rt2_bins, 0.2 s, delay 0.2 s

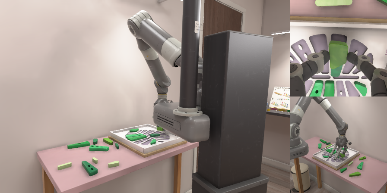R 487 -62 933, -2 0 -100, -97 -25 2, 30, tips 0 -28 177, 30 125 156, 0 25 179, -30 126 155. Base. Camera -535 515 1259, 91 -41 -12, -41 -91 1

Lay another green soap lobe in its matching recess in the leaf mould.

0 128 128 126 128 128 128 229 128 128 128 128 128 128 128 128 128 128 128 128 128 128 128
